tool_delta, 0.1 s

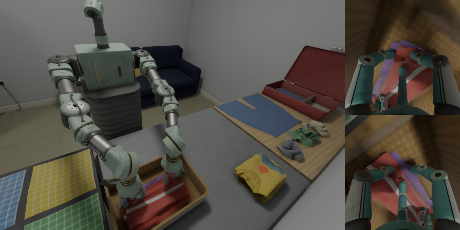R -119 660 270, 0 100 0, 47 0 88, 38, tips 0 -29 146, 23 13 146, -22 13 146. L 43 662 373, 0 100 0, 100 0 4, 37, tips 0 26 147, 23 -13 147, -22 -13 147. Base. Camera 1492, 5 61 79, 100 -8 0

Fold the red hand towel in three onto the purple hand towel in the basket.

R504497500500500500490t500507498i493496498m507495497 L503501500500500500499t500499500i500500500m500500500 B500500500
